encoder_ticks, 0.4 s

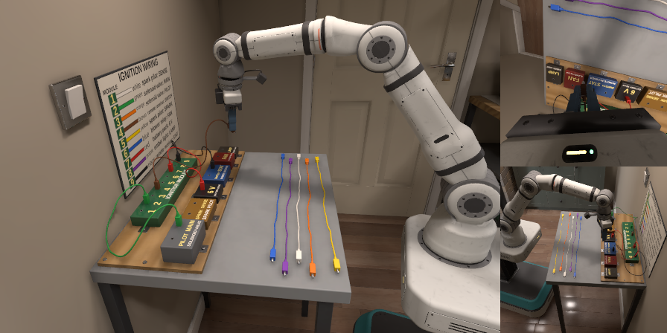R joints 1 31 66 -7 77 -31, 693 -33 1024, 9 -12 -99, -52 84 -15, 11. Torso joints 364. Base. Camera 279 785 1350, 36 -81 -46, -92 -39 -4
2054,2405,2801,1967,2927,1697,11,364,0,0,2048

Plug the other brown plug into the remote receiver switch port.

2022,2349,2951,2121,2586,1824,0,364,0,0,2048
